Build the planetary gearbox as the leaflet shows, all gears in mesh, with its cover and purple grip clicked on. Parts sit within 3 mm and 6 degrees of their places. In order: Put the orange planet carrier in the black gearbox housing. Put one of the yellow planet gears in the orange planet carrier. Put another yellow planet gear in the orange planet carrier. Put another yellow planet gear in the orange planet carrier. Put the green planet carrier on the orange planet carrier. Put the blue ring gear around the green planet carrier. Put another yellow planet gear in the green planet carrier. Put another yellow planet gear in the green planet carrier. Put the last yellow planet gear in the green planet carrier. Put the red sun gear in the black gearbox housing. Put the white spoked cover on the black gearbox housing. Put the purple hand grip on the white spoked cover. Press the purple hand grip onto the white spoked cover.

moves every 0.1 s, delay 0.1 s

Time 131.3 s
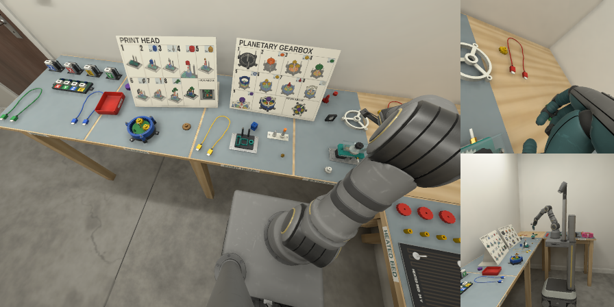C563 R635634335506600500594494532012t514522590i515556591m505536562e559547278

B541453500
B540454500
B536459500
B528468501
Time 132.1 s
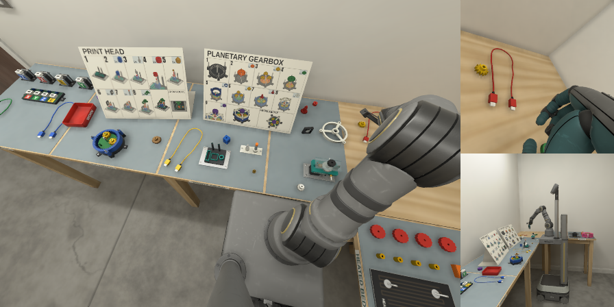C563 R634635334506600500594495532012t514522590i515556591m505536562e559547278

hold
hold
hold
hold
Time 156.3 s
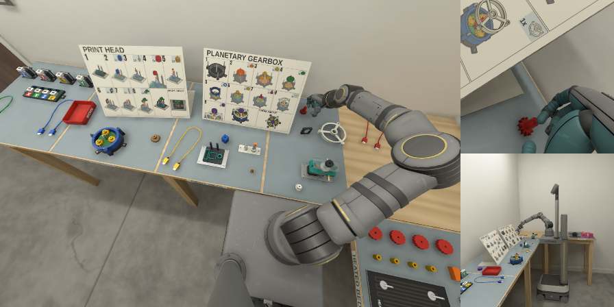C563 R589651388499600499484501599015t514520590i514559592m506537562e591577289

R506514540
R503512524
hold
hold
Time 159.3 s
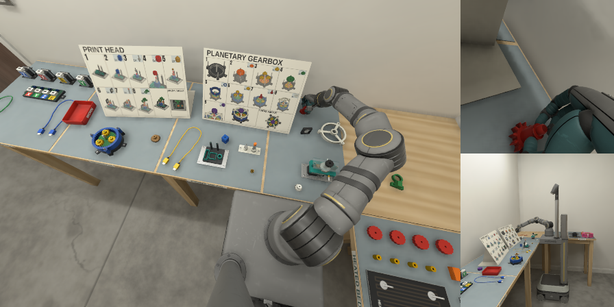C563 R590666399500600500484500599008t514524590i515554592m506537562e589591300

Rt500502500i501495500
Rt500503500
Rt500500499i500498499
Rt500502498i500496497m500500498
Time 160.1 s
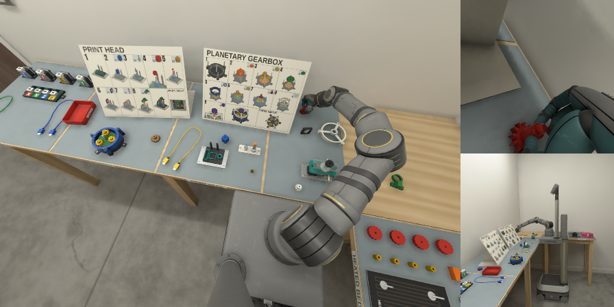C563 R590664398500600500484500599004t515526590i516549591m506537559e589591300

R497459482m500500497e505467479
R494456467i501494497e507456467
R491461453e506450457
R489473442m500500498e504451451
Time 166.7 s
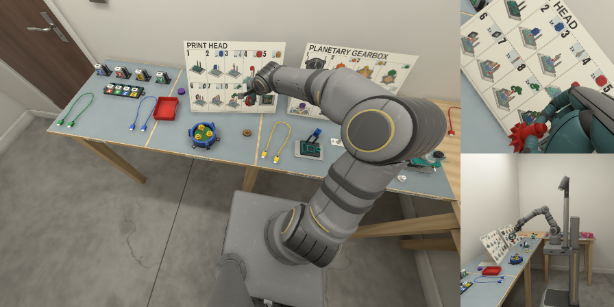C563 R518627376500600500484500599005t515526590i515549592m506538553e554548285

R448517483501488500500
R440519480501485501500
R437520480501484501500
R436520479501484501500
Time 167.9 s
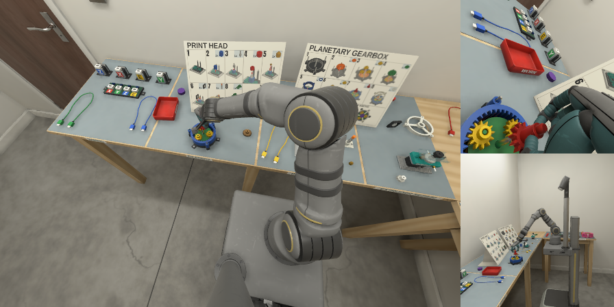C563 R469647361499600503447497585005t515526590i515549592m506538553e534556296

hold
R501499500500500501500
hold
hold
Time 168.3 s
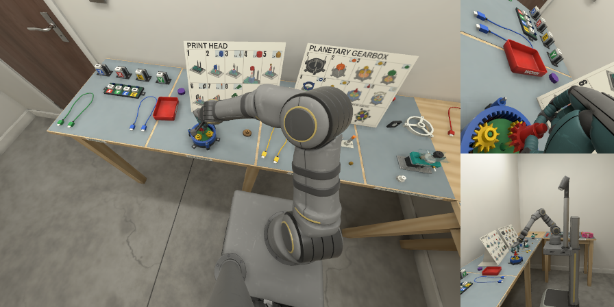C563 R469647361498600503447497585005t515526590i515549592m506538553e534556296

hold
R502505501500502500500
R502511501500504500500
R502515501
R501516500
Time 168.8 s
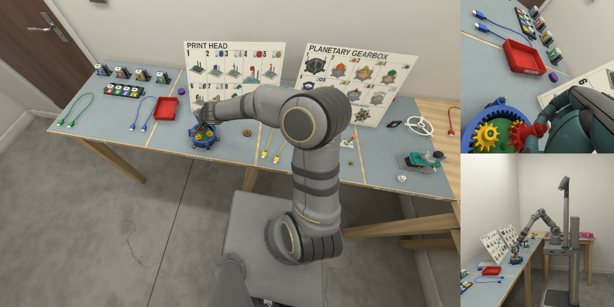C563 R469649361498600503448496585005t515526590i515549592m506538553e533556296

R501516500
R501516500
R501515501501498500500
R501513500501497500500
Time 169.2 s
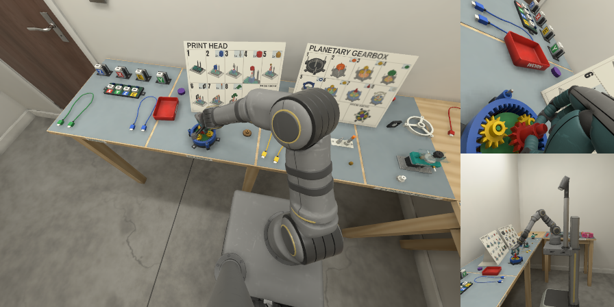C563 R469654361498600503450497586005t515526590i515549592m506538553e529557297

R501509500500497500500
R501504500500498500500
hold
hold
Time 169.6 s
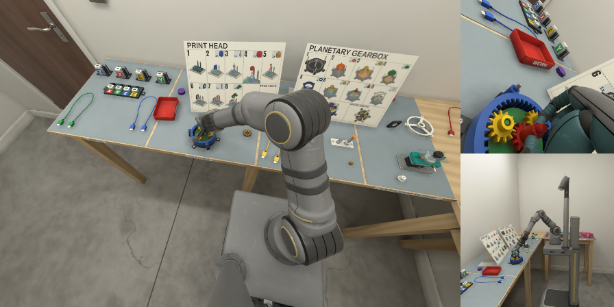C563 R469658361498600503447496585005t515526590i515549592m506538553e527559297

hold
Rt500504499i501495498
Rt500501500i500498500
Rt500499500i500501500
Rt500498500
Ri500502499
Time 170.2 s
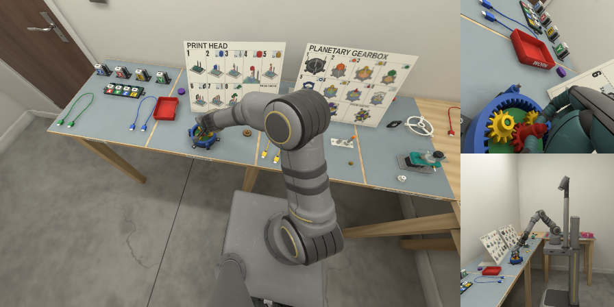C563 R469658361499600504447496585005t515525590i515550592m506538553e527559297

Rt500497500i500503500
Rt499495500i499507500m500500501
Rt499496500m500499505
Rt499499500m500498506
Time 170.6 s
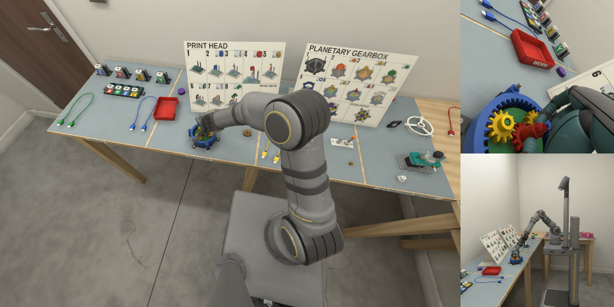C563 R469658361499600504447496585013t514521590i515555592m506538553e527559297

Rm500499506
R501498500m500500505
R501490500
R503480500
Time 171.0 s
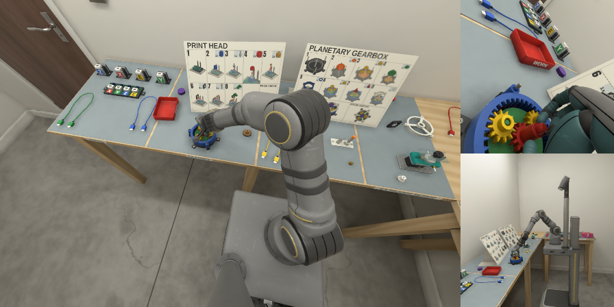C563 R469658361499600504447496585013t514521590i514557592m506536560e527559297

R515470501
R529466501
R545469502
R555474503
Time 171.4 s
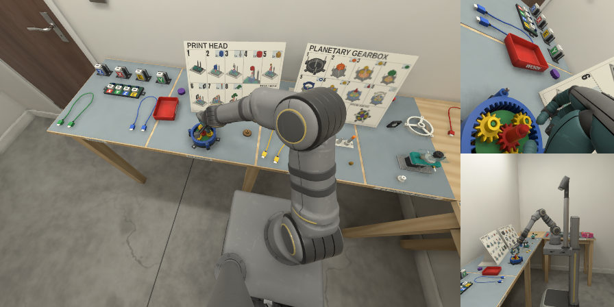C563 R473650361498600504447496585013t514521590i514557592m506537562e533555295

R561479503
R564482503
R565484503
R565485504
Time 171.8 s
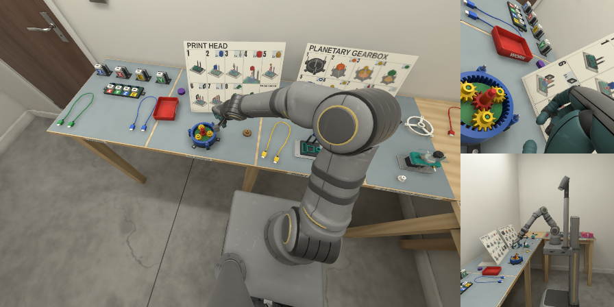C563 R490642362498600504447496585013t514521590i514557592m506537562e547550290

R564485504
R562485504e557511483
R554486503
R544489503
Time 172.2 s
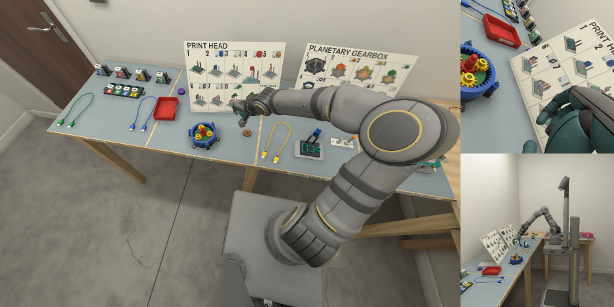C563 R510638363498600504447496585013t514521590i514557592m506537562e564551285

R528493502
hold
hold
hold
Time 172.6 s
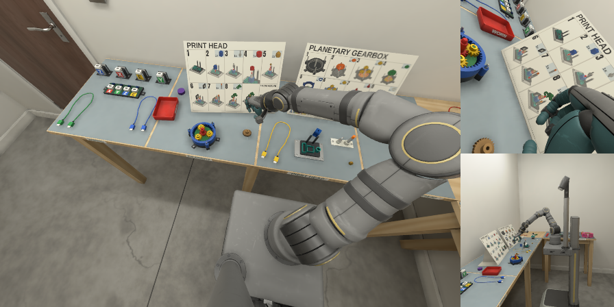C563 R521635364498600504447496585013t514521590i514557592m506537562e574554281

hold
B501497500
B502490500
B505479500
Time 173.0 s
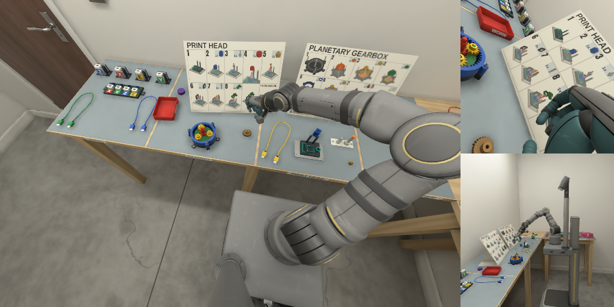C563 R522635364498600504447496585013t514521590i514557592m506537562e574554281

B508467500
B511456500
B513447500
B514439500
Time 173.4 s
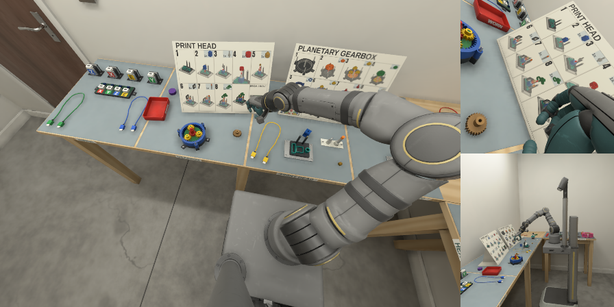C563 R522635364498600504447496585013t514521590i514557592m506537562e572554281

B515434501
B516430501
B517429500
B517430500
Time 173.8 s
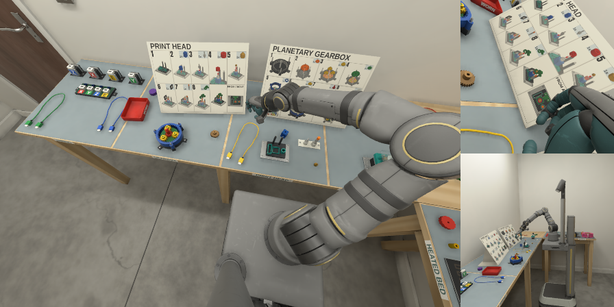C563 R521635364498600504447496585013t514521590i514557592m506537562e571554281

B516433500
B515438501
B514444500
B512453500
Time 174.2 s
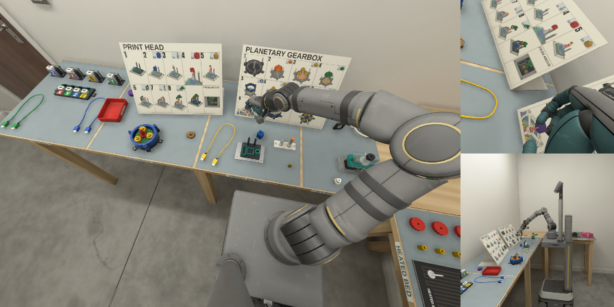C563 R521635364498600504447496585013t514521590i514557592m506537562e571554281

B509463500
B506474500
B503486500
hold
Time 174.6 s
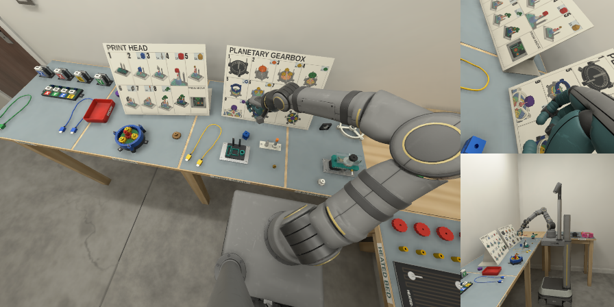C563 R521635364498600504447496585013t514521590i514557592m506537562e573554281

hold
hold
hold
hold
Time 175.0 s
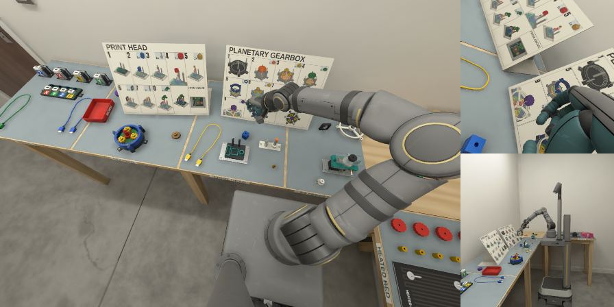C563 R521635364498600504447496585013t514521590i514557592m506537562e574554281

Rt500499502i499503501m500500501
Rt500489510i499516506m499504513
Rt500471512i500535505m498526532
Rt500457502i503545497m498551532
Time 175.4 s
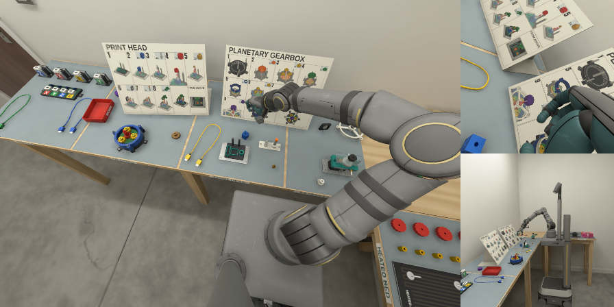C563 R521635364498600504447496585024t514515596i513567596m505538570e574554281

Rt497459490i505534493m499562517
Rt498474487i504520492m500553498
Rt499488491
hold
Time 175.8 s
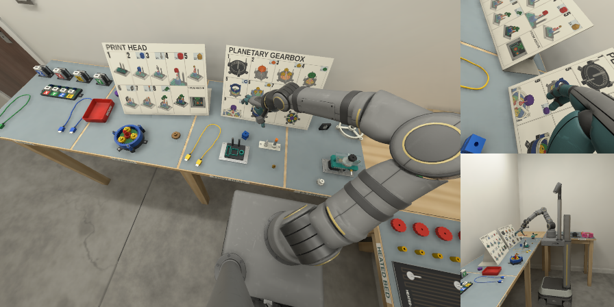C563 R521635364498600504447496585080t512472593i517608591m503604594e574554281

Ri500500501m500502500
R508500499500503500500t501503503i500499501m500500501
R519502497500508500500t500503503i500497502m500498501
R533504495500514500500t500502501i500496503m500497502
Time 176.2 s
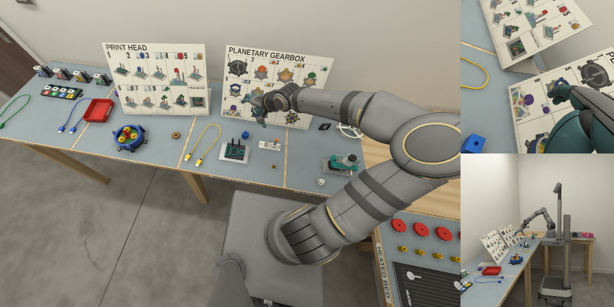C563 R522635364498600504448496585080t513470591i518609591m503610592e574554281

R545506494500519500500i500498502m500499501
R553508493499522500500t500502501i500497502m500498501
R557509492499524500500t500501501i500499501m500499500
R558509492499525500500t500502501i500497502m500498501
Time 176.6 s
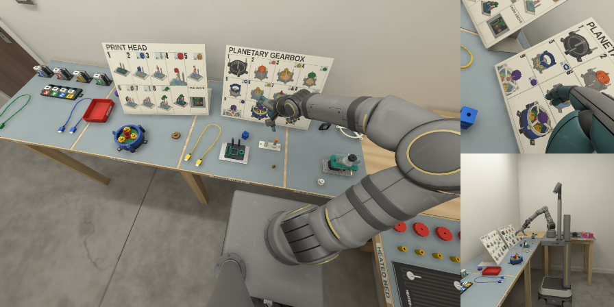C563 R536637362499600504466496594080t513472592i518606594m503607593e571550275

R559509491499525500500t500501501i501500500m500499502
R559509492499525500500i500498501m500500501
R559509492499524499500t500504503i500497502m500499501
R558508492500524499500t500499500i500501499
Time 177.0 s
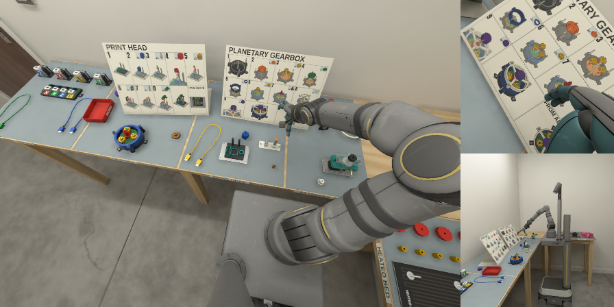C563 R555640359499600503493497600080t513474594i518604595m503607595e566546270

R557508492500525499500i500502499
R558508491500525500500t500498499
R558508492499525500500
R559508492499524500500
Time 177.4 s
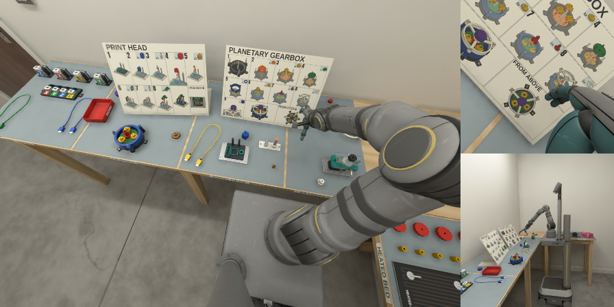C563 R575644356500600502524498597080t513473594i518605594m503606595e560545272

R559508492499525500500
R559508491499525500500
R559508491499525499500
R560508492499525499500
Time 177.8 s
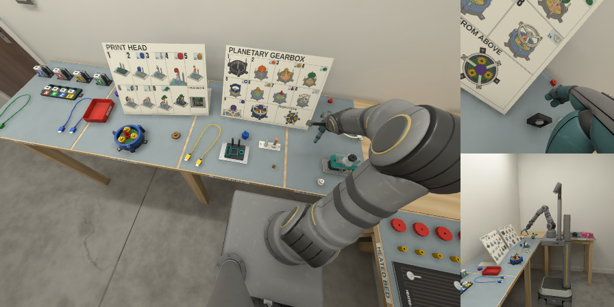C563 R591646354500600501546499589080t513473594i518605594m503606595e559546276

R560507493500525499500e507510519
R560508494500525500500e513512519
R560508495500524500500
R561508498499524500500
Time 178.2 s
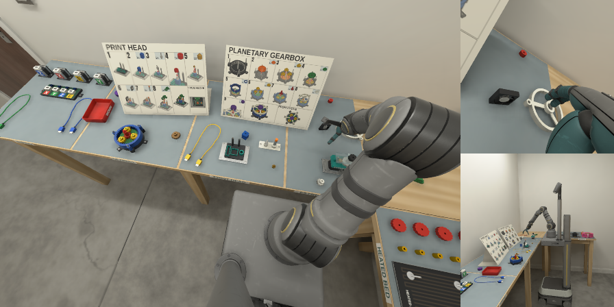C563 R612649351500600501571499570080t513473594i518605594m503606595e562550283

R561508502499524500500
R560508511500524500500
R558508521500523500500
R548508536500517500500
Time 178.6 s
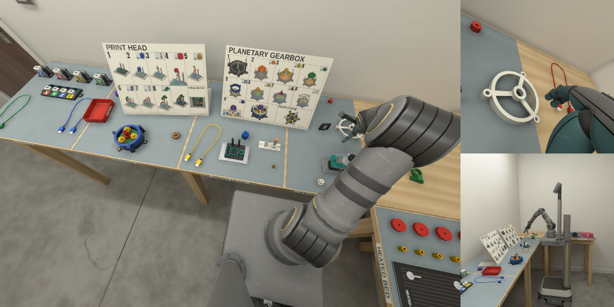C563 R629652353500600500586500552080t513473594i518605594m503606595e568555288

R535507549500511500500
R520509551
R510514543
R504514528
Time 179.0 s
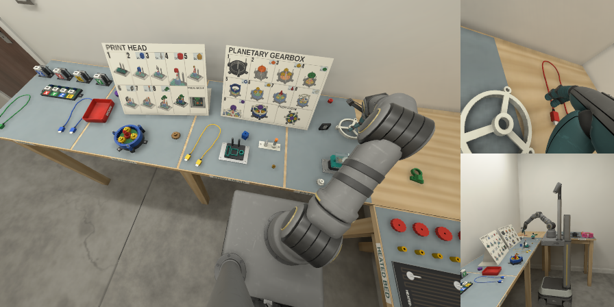C563 R641655367499600499592501540080t513473594i518605594m503606595e576568297

hold
R501504505
hold
hold
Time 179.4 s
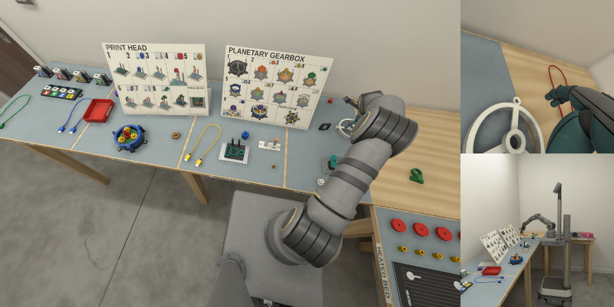C563 R641658372500600500592500540080t513473594i518605594m503606595e578575302

hold
hold
hold
R499499500
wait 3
R499507501
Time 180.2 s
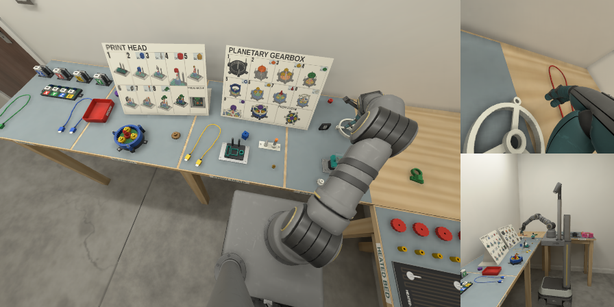C563 R641658372500600500591500540080t513473594i518605594m503606595e578575302

R499514501500499500500
R499521501
R500524500
R500524500
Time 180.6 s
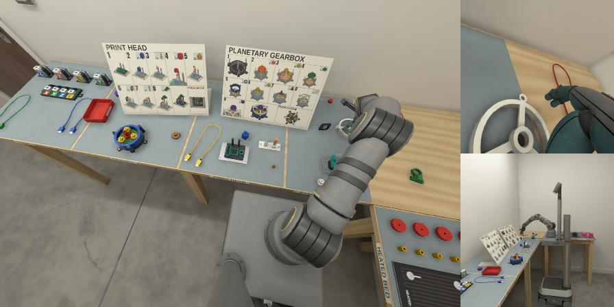C563 R641662372500600500591500541080t513473594i518605594m503606595e578577303

R500522500
R500515500
hold
hold
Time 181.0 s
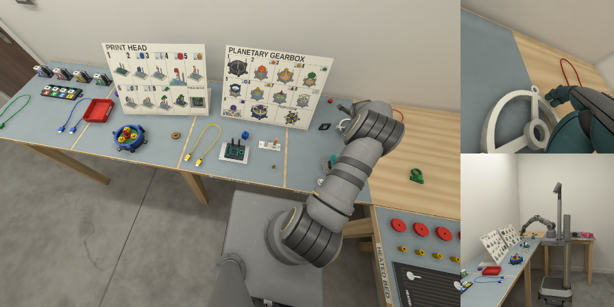C563 R641669372500600500591500541080t513473594i518605594m503606595e578581305

hold
Rt500503502i500496503m500497502
Rt500505503i500493504m500495503
Ri500493504m500495503
Rt500503502m500496503
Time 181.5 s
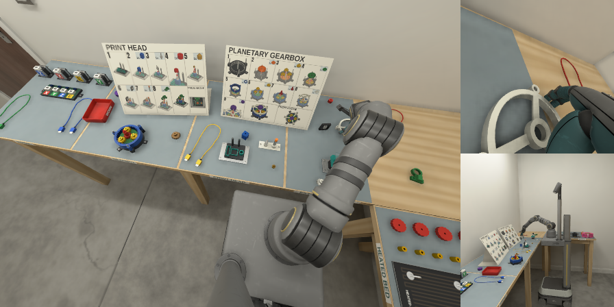C563 R641669372500600500591500541080t513475595i518602596m503603597e578581305

Rt500498498i500501500m500496503
Ri500501500m500496503
Rt500501500i500499500m500501499
Rt500505503i500496501m500500499
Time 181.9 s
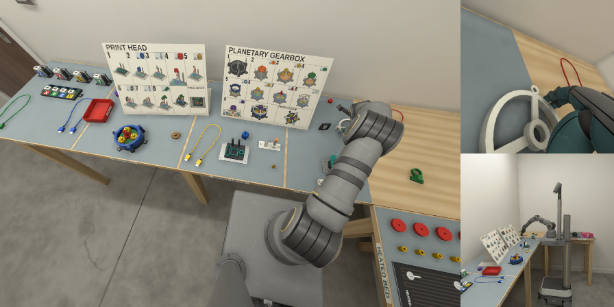C563 R641669372500600500591500541080t513474594i518602597m503599600e578581305

R500498500t500507504i500495502m500499499
R500488499t500505503i500497502
R499476496i500496502m500498501
R497460485t500504502i500495503m500497502
R495450473i500494503m500496502
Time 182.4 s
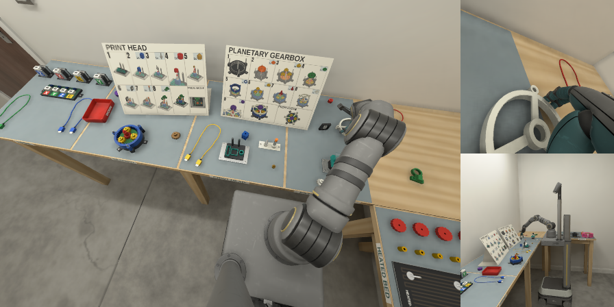C563 R641665371500600500591500541080t513478596i518600598m503600599e577576303

R493446460
R491447452e485447458
R489451446e482450454
R489455445e480456453
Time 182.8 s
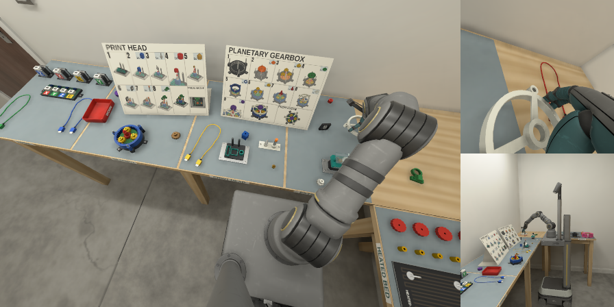C563 R639650361500600501591500541080t513478597i518600598m503599600e574564295

R490462450e480464458
R492470459499500500500t498502501i499494503e483474465
R494482473
R497491486
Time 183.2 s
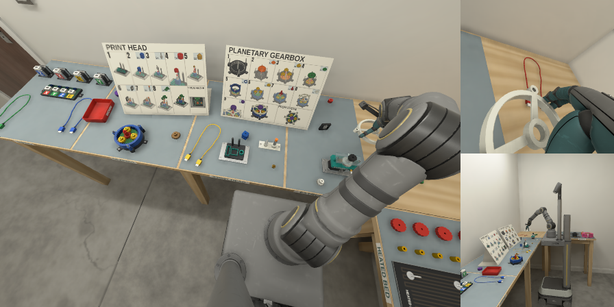C563 R636637345500600501591499541080t513479597i518600598m503599600e568551281

hold
hold
hold
B498504500
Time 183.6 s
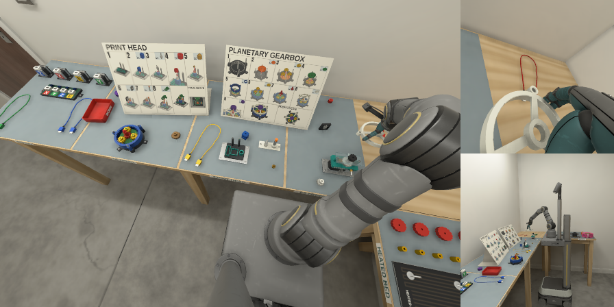C563 R635635342500600500591500541080t512479597i518600598m503599600e566549278

B492513500
B484528500
B476541500
B472549500
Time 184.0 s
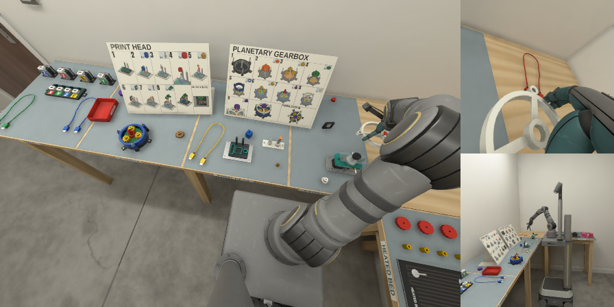C563 R635635342500600500591500541080t512479597i518600598m503599600e567549279

B471550500
Rt500502501i500492503m501495502 B473546500
B478537500
B486524500
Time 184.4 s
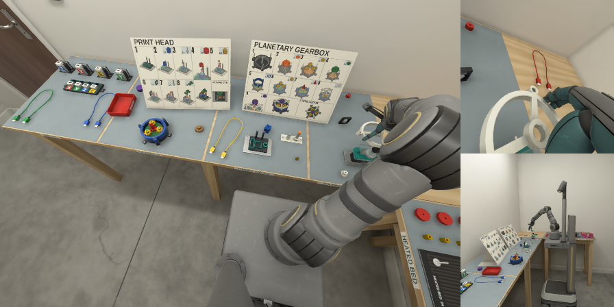C563 R635635342500600500591500541080t513478597i518599598m503599600e569549279

Ri499494503m500496501
B500505500
B501508500
B501515500
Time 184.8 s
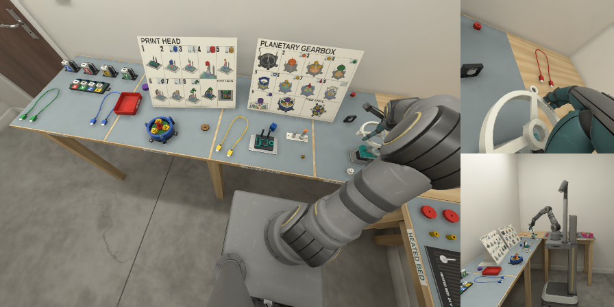C563 R635635342500600500591500541080t513478597i518600598m503599600e566549278

B500522500
Ri500492503 B501528500
B501533500
B501538500
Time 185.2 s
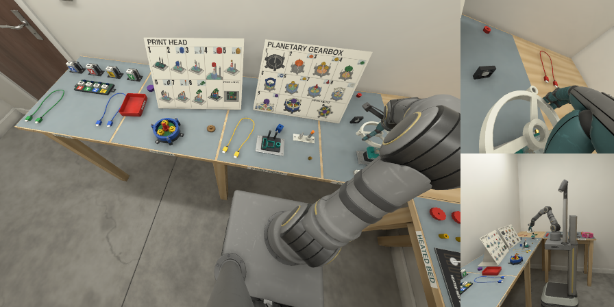C563 R635635342500600500591500541080t513478597i518599598m503599600e566549278

B501544500
B501549499
B502553499
B502558499
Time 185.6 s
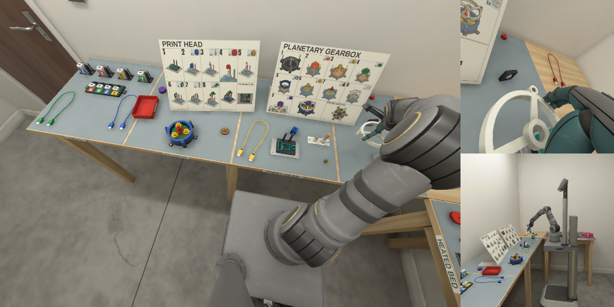C563 R635635342500600500591500541080t513478597i518599598m503599600e569549278

B502562500
B502566500
B502569500
B502572500
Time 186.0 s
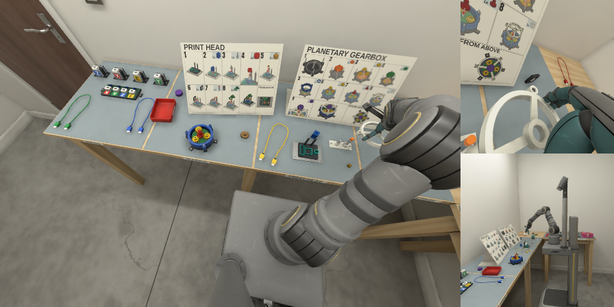C563 R635635342500600500591500541080t513478597i518599598m503599600e566549278

B502575499
B502577499
B502579499
B502580500
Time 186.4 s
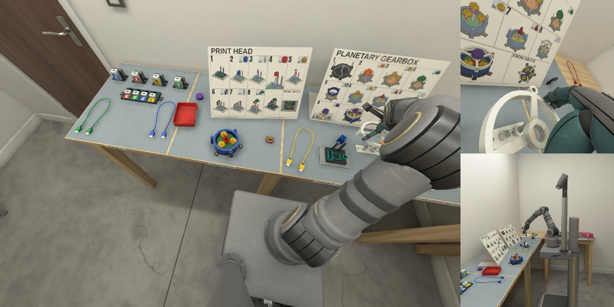C563 R635635342500600500591500541080t513478597i518599598m503599600e570549277

B503582500
B503582500
B502582499
B502581499
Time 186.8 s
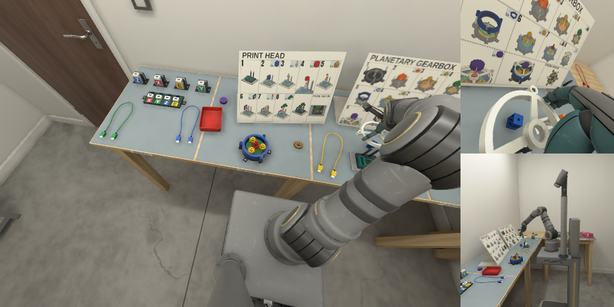C563 R635635342500600500591500541080t513478597i518599598m503599600e570549277

B502581499
B503579500
B502577500
B502575500
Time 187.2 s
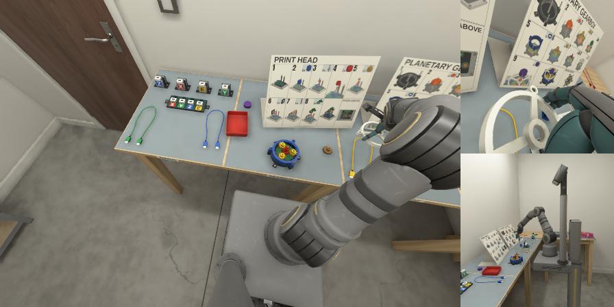C563 R635635342500600500591500541080t513478597i518599598m503599600e570549277

B502573499
B502570499
B502566500
B502562500
